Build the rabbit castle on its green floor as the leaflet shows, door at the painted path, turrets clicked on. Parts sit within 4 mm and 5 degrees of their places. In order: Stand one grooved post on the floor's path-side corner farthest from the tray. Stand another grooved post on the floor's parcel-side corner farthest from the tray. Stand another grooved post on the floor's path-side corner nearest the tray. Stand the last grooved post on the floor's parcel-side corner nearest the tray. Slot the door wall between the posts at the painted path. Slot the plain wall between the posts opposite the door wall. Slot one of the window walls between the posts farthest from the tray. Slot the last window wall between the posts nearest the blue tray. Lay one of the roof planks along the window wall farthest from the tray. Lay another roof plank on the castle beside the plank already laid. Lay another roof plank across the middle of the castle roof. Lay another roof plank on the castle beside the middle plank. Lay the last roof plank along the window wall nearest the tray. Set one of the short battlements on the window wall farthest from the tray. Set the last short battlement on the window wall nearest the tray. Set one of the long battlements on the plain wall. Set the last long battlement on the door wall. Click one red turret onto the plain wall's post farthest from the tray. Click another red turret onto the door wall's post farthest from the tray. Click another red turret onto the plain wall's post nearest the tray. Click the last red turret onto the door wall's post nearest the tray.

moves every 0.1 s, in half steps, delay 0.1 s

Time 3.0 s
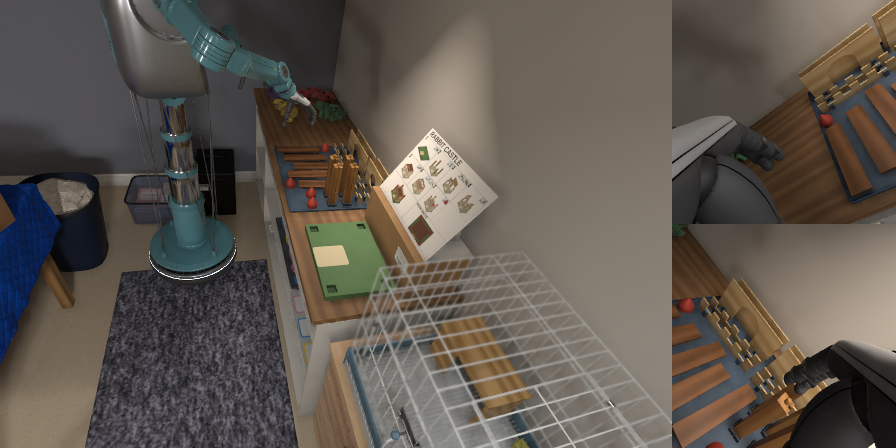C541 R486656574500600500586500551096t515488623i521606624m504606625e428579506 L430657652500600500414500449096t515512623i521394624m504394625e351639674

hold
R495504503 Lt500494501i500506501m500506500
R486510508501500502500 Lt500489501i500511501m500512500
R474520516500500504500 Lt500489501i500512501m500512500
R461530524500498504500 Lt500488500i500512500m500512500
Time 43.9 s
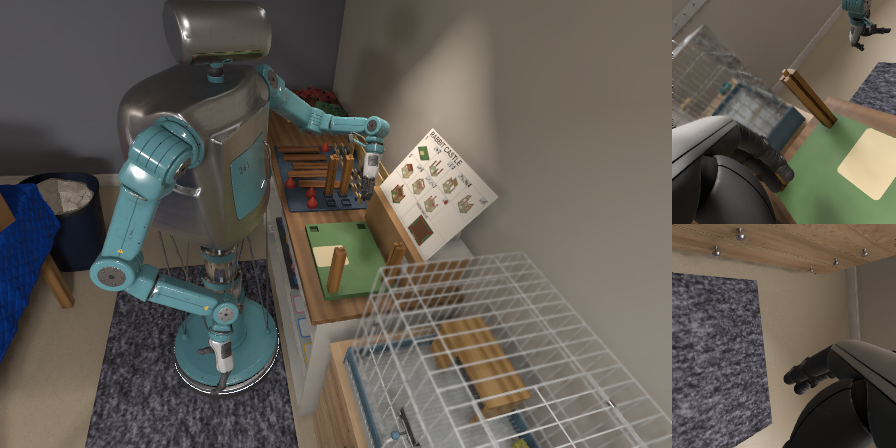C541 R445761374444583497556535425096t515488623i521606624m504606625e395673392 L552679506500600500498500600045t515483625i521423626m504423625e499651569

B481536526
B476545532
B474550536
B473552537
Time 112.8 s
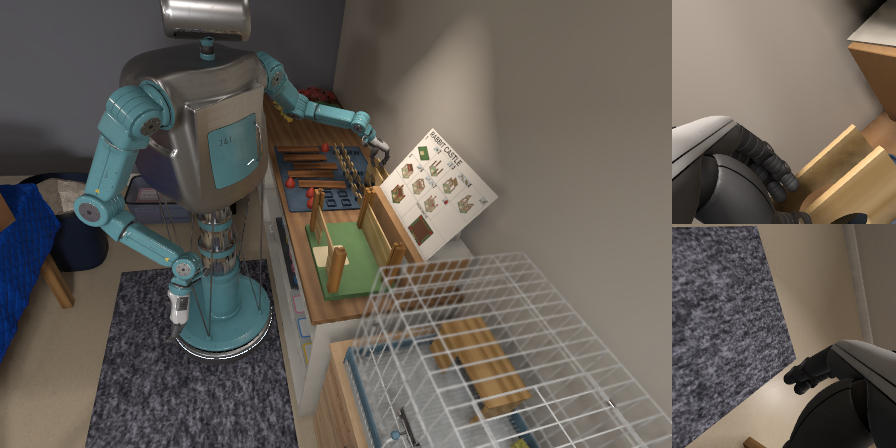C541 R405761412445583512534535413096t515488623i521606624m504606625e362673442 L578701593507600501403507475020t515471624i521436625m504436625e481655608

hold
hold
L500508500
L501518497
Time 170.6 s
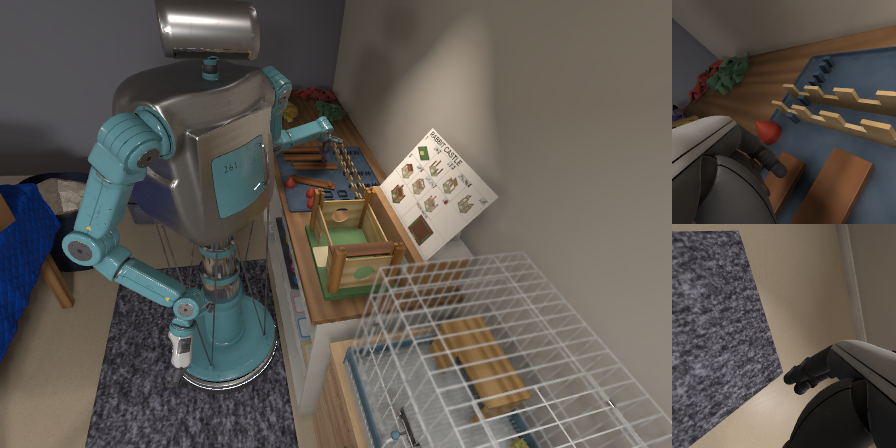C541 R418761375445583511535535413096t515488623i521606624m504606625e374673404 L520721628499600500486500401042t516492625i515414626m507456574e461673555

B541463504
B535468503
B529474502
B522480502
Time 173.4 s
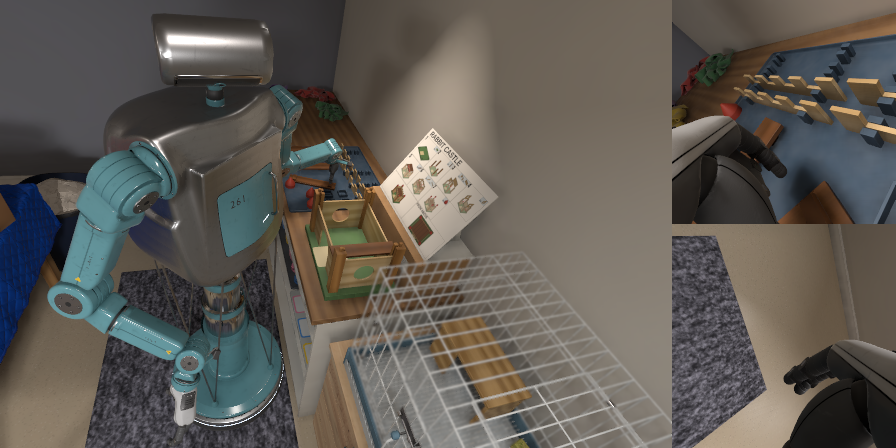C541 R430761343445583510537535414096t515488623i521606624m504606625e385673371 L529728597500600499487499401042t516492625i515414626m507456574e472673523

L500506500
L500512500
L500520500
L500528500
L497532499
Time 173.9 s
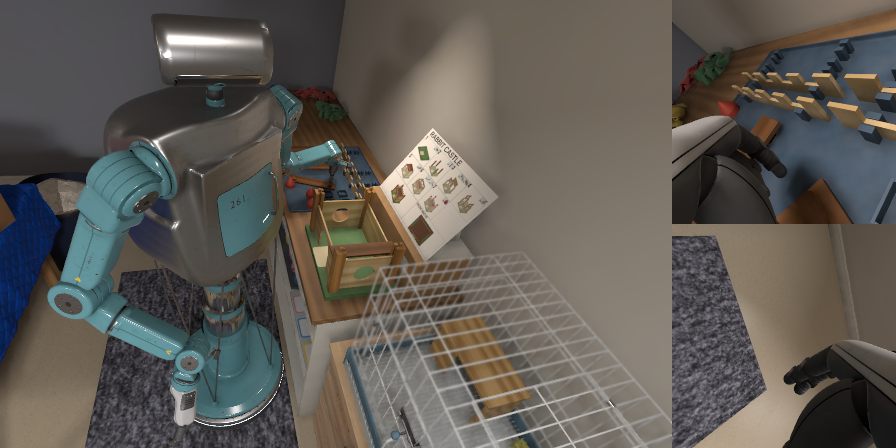C541 R430761343445583510537535414096t515488623i521606624m504606625e385673371 L529731597500600499487499401042t515492625i515414626m507456574e473674523

L497530499
L499524498
L500516500
hold
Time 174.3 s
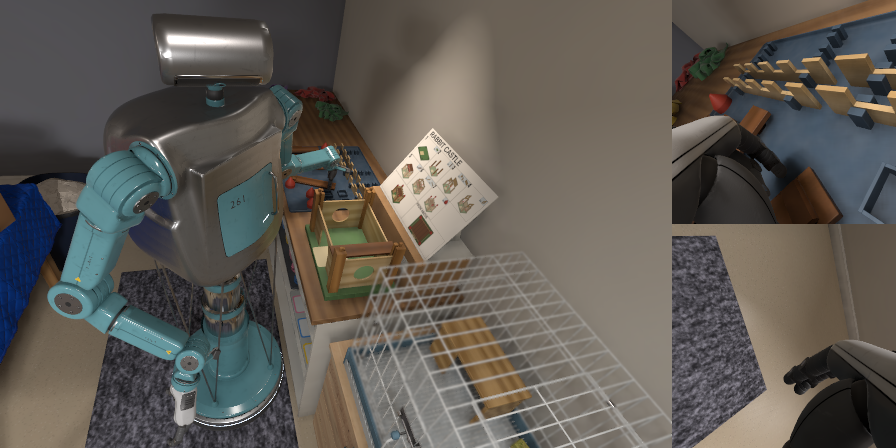C541 R430761343445583510537535414096t515488623i521606624m504606625e385673371 L529737597500600499487499401042t515492625i515414626m507456574e474674522

hold
hold
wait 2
L500502500
L500504500503500501500
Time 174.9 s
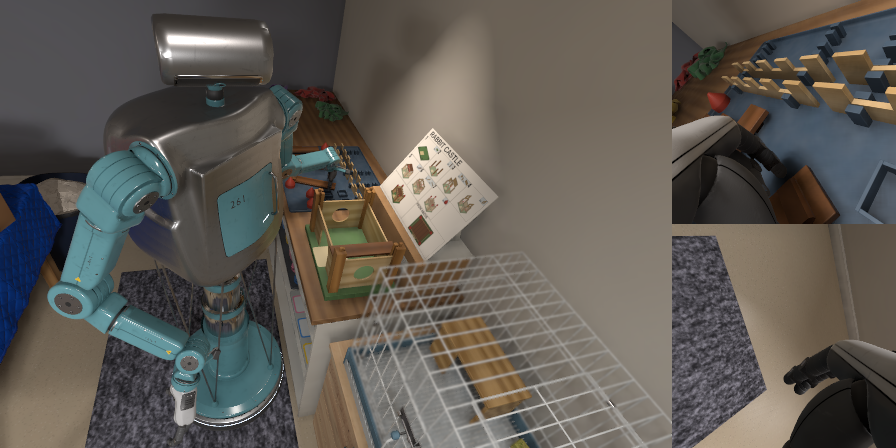C541 R430761343445583510537535414096t515488623i521606624m504606625e385673371 L529738597500600499487499401042t516492625i515414626m507456574e475674522

L500506500
L499506498
L500506500
hold
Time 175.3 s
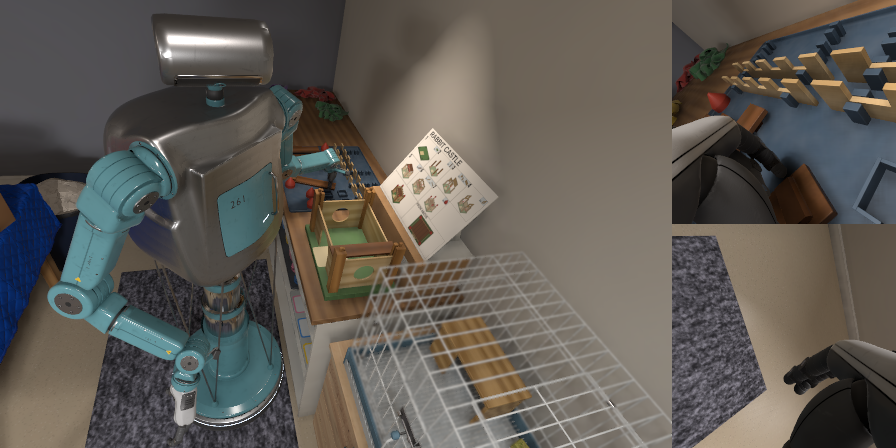C541 R430761343445583510537535414096t515488623i521606624m504606625e385673371 L529739597500600501487501401042t515492625i515414626m507456574e475674522

L500500500
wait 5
Lt500498500i500501500
Lt500492500i500507500
Lt500488500i500511500
Lt500489500i500511500
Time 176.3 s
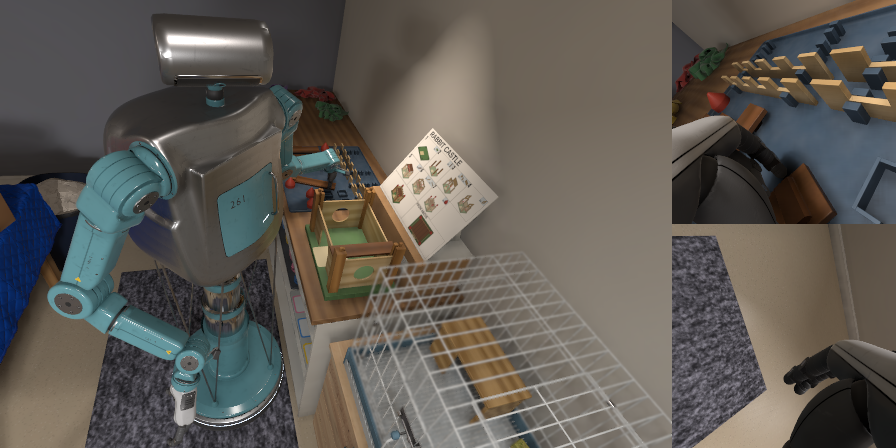C541 R430761343445583510537535414096t515488623i521606624m504606625e385673371 L529739597500600501487501401040t515491625i515416626m507456574e475674522

Lt500490500i500511500
Lt500500499i500502500
Lt500496499i501506499m500500499
L498502501t501492499i502510498m500500497
Lt501490499
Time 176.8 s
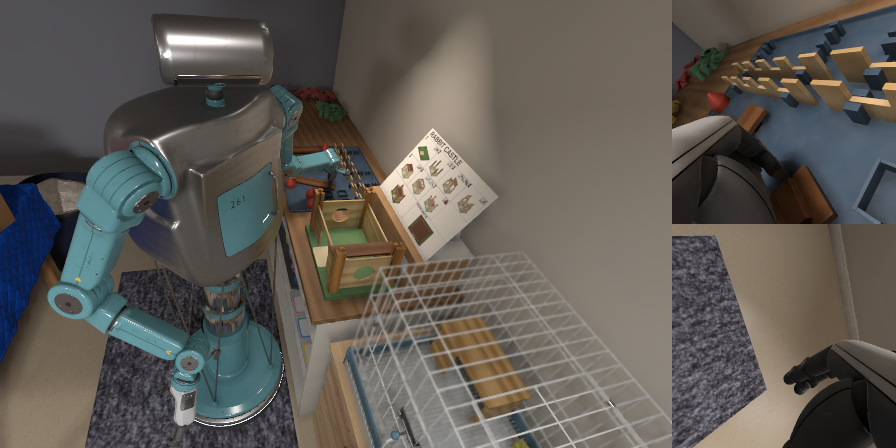C541 R430761343445583510537535414096t515488623i521606624m504606625e385673371 L529739597500600501487501401032t515487624i515423626m507456573e475674522

Lt501488499i501511499m500500497
Lm500500497
Lm500500497
Lm500500497
L500500500
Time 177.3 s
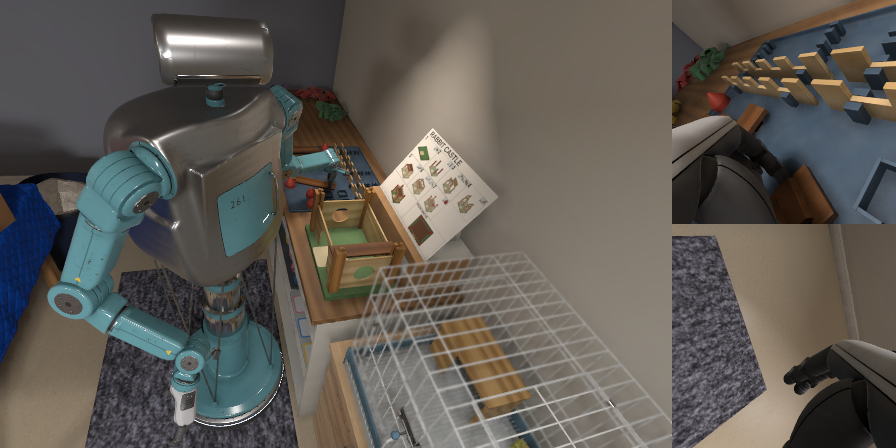C541 R430761343445583510537535414096t515488623i521606624m504606625e385673371 L529739597500600501487501401031t516486624i515424626m507456569e475674522

L498492501i501511498m500500497
L497480499499500503500
L496464500
L493448500500500504500m500500497
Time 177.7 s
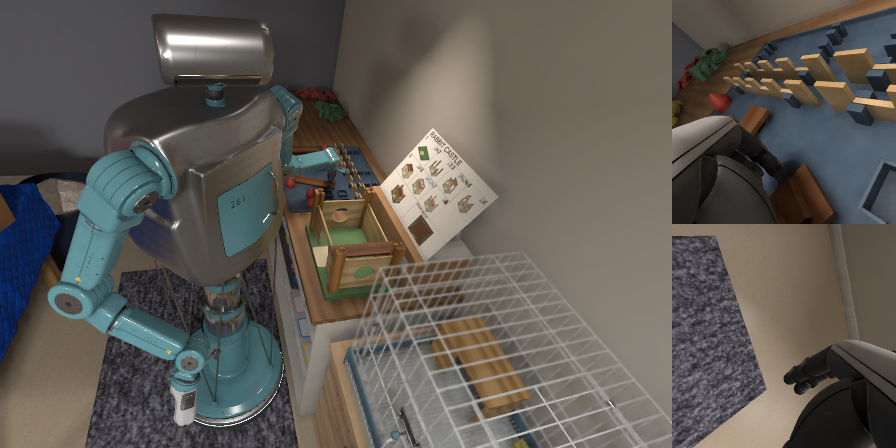C541 R430761343445583510537535414096t515488623i521606624m504606625e385673371 L528737597499600501487500401031t516486624i515424626m507456566e474674522

L488440500500500507500
L485440502500500507500
L480442503499500506500
L474444504500500507500
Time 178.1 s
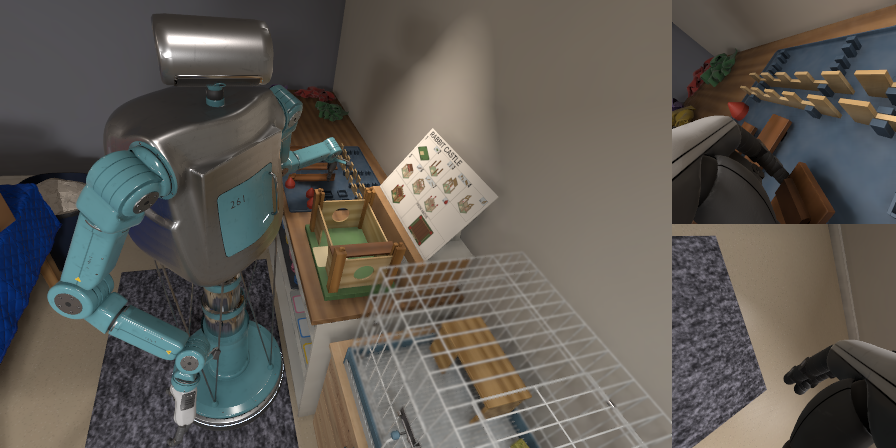C541 R430761343445583510537535414096t515488623i521606624m504606625e385673371 L526725597495600501487500401031t516486624i515424625m507456563e471673523

L470444504
L468446506501500506500
L465450505500500507500
L461452505500500507500
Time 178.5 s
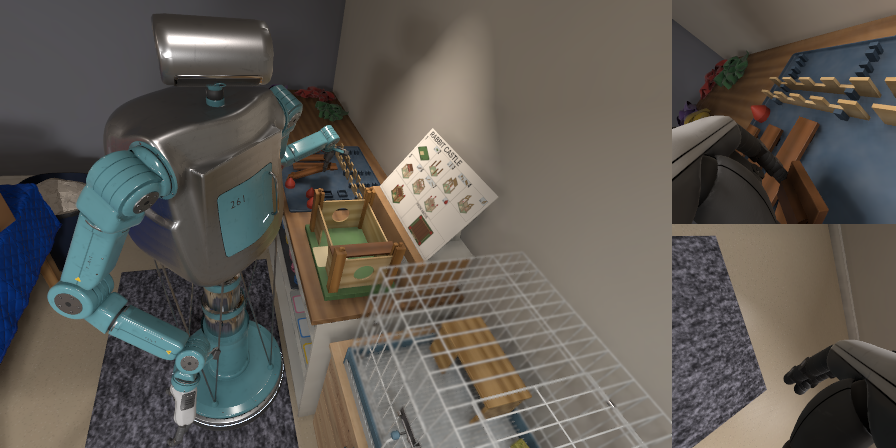C541 R430761343445583510537535414096t515488623i521606624m504606625e385673371 L520713598491600501487500401031t516486624i515424625m507456563e466672525

L457456506500500507500
L454458505500500507500
L452460506501498506500
L450462507501498506500
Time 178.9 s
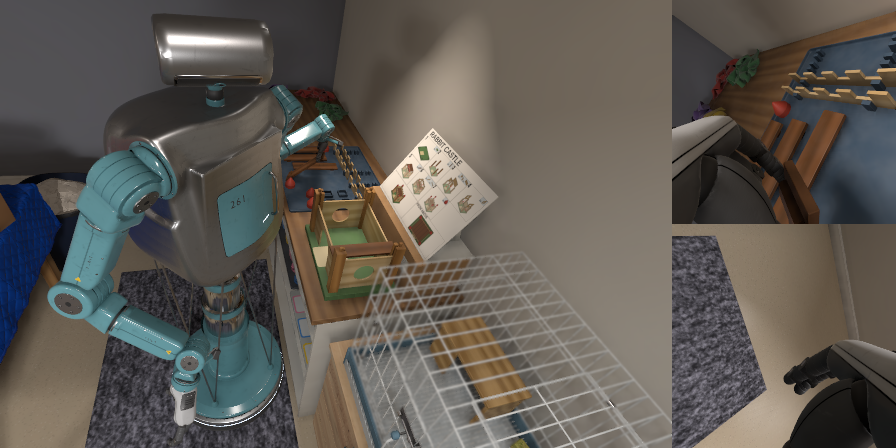C541 R430761343445583510537535414096t515488623i521606624m504606625e385673371 L510703599486599501487500401031t516486624i515424625m507456563e460669527

L448466506500500507500
L448468506500500507500e462482507
L448468506501500506500
L446468508501500506500
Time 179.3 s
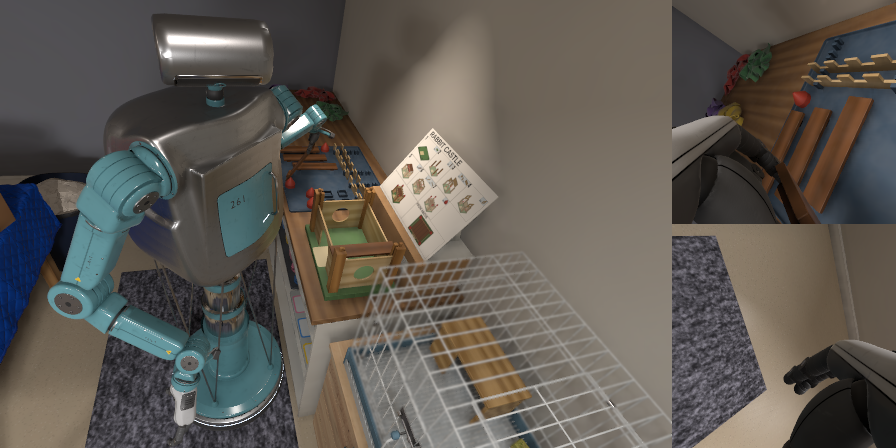C541 R430761343445583510537535414096t515488623i521606624m504606625e385673371 L499695600481598502488500401031t516486624i515424625m507456563e452666528

L448468506500500507500
L452466506
L461470505500500504500
L473480502
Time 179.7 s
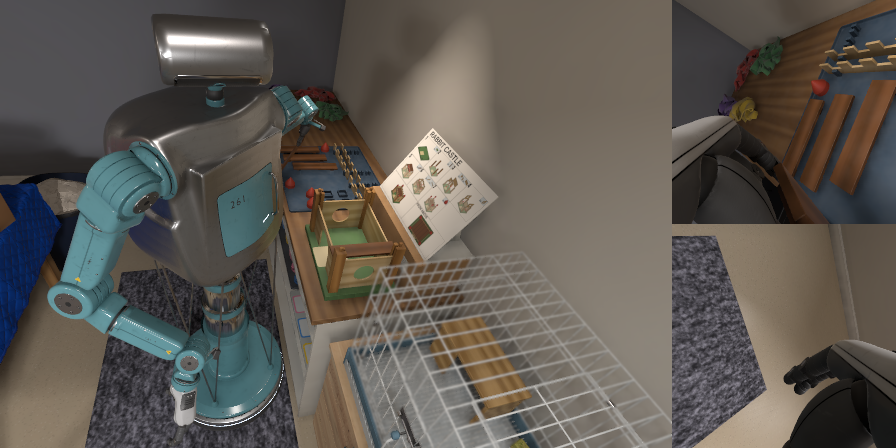C541 R430761343445583510537535414096t515488623i521606624m504606625e385673371 L488688602478597503487500401031t516486624i515424625m507456563e445663528

L487488501
hold
hold
L500500500
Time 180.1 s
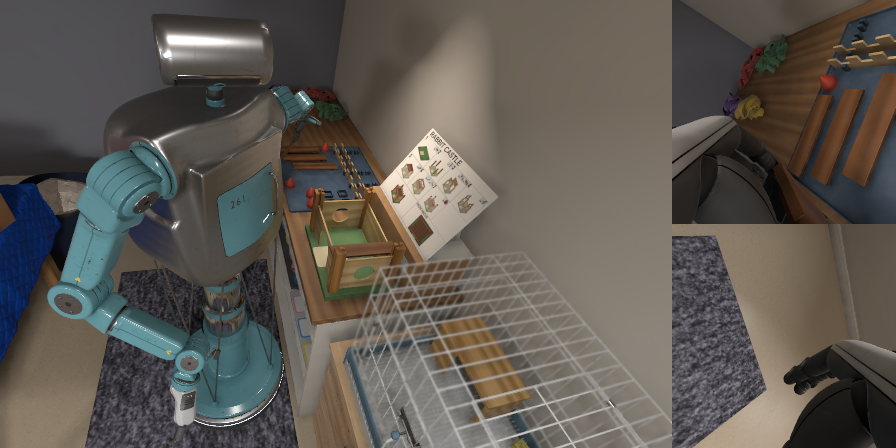C541 R430761343445583510537535414096t515488623i521606624m504606625e385674371 L484685602476597503487500401031t516486624i515424625m507456563e443661528

hold
L500494500
L500484500
L501468502
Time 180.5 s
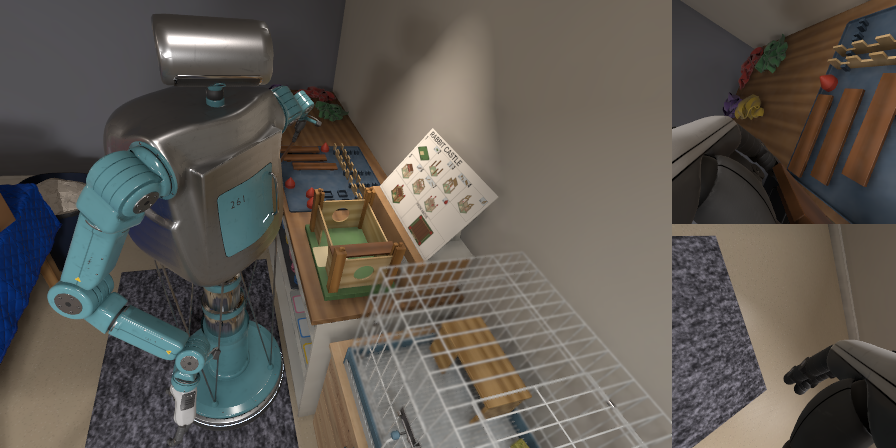C541 R430761343445583510537535414096t515488623i521606624m504606625e385674371 L484685602476597503488500401031t516486624i515424625m507456563e443661528

L501454502
L506450506500498500500
L516454511500498496500
L527468521499494491500
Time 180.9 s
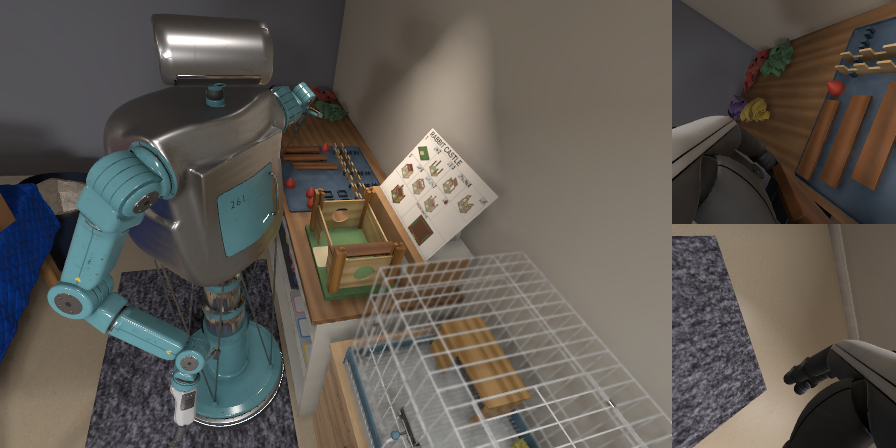C541 R430761343445583510537535414096t515488623i521606624m504606625e385674371 L485676603477597503488500401031t516486624i515424625m507456563e444659532

L539484530498492489500
L547498534499492487500
L553506536501492486500
L555510536501490486500
